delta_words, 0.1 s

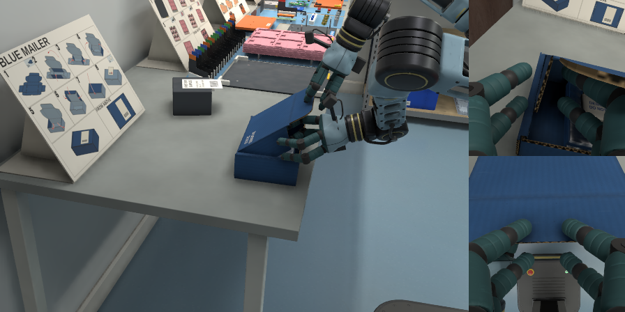R 202 416 1079, -37 93 8, 21 0 98, 26, tips 18 -21 131, 19 21 131, -19 21 131, -19 -21 131. L 132 492 1000, -94 32 13, 7 -19 98, 25, tips 18 21 131, 19 -21 131, -19 -27 131, -19 19 131. Base. Camera 592, 2 47 88, 100 -4 0

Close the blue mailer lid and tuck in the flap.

R right 0 tipaway 0 open 1t500500500i500500501m500501500r500500500 L right 2 up 1 tipaway 0 open 2t500502500i500500500m500505500r500502501 B500500500
